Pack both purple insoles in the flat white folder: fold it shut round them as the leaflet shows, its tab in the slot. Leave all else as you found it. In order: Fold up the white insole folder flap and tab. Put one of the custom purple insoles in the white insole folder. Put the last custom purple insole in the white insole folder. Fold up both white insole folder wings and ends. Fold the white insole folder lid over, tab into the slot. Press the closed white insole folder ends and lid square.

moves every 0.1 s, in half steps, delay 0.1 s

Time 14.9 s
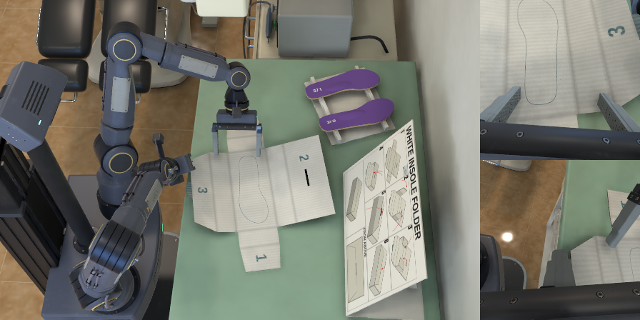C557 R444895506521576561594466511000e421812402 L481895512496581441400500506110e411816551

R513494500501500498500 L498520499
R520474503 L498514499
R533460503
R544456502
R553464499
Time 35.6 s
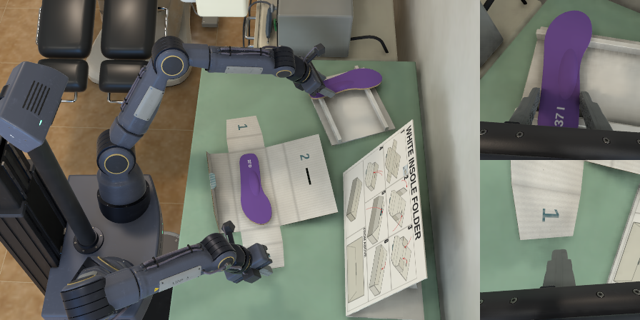C557 R502893421549586516581448527000e408818375 L550892571560577522535500406056e439827548

hold
hold
L485466493500504500500
L472436484500508500500
L460440468500520500500
L459476452500530500500
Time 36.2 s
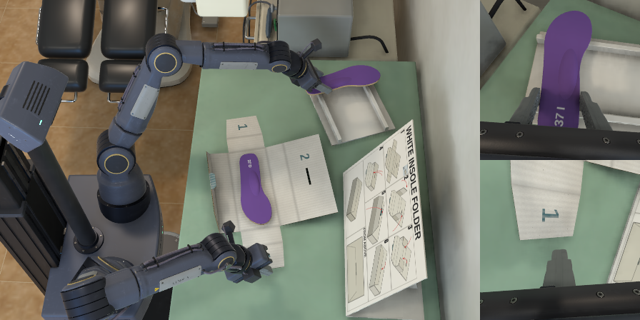C557 R502893421549586516581448527000e408818375 L546884569561577520531500405056e435825548

L459496446500536500500
L459500446498538499500
L457500446498538499500
L455500445500538500500
L456502443500540500500
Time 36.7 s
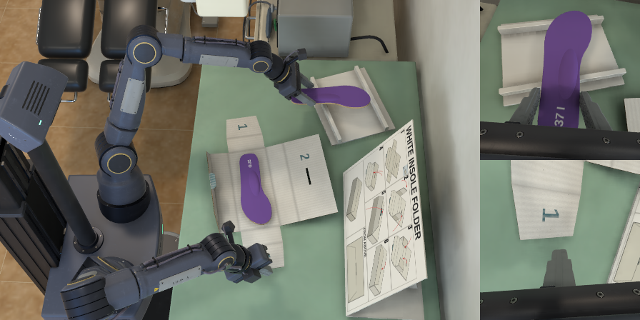C557 R502893421549586516581448527000e408818375 L536884555564576499498500400056e423820552

L454502442500540500500e468498521
Re504504493 L455502445500538500500
L455502445500538500500
L455502445500540500500
L453502444499540502500
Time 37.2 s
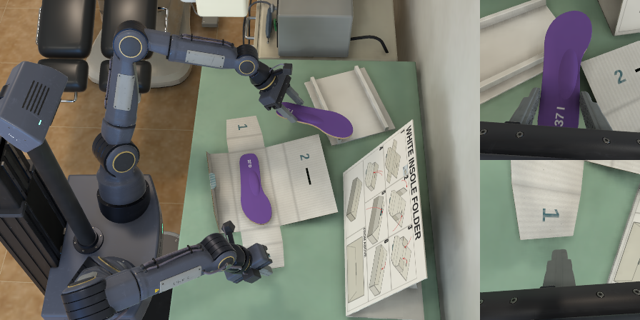C557 R502893421549586516581448527000e409818374 L524885540560577477463501407056e414819555

L453502446497538501500
L453500444498538499500
L453502446500538500500
L453502446500538500500
L451502445500540500500
